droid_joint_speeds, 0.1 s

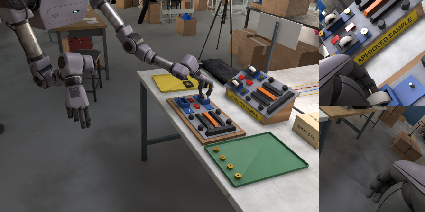R joints 2 -8 118 -29 -88 28, 443 -300 214, 0 0 -100, 79 -61 0, 29, tips 15 25 124, 22 69 125, 5 69 125, -11 40 66, -27 38 60. L joints 35 6 41 -29 -52 60, 637 407 70, 1 1 -100, -65 -76 -1, 16, tips 16 -31 125, 22 -63 125, 5 -61 126, -12 -43 55, -28 -40 51. Torso joints 597. Base. Camera 1100 -874 773, -44 74 -50, 86 52 2

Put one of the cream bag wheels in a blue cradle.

[0.00, 0.00, 0.00, 0.00, 0.00, 0.00, 0.70, 0.000, 0.000, 0.000, 0.000, 0.000, 0.000, 0.000, 0.000, 0.000, 0.000, 0.000, 0.000, 0.000, 0.000, 0.000, 0.02, 0.00, -0.05, -0.01, 0.03, 0.02, 0.98, 0.000, 0.110, 0.030, 0.000, -0.040, 0.010, 0.000, -0.060, 0.030, 0.000, 0.000, 0.000, 0.000, 0.000, 0.000, 0.001, 0.000, 0.000, 0.00]
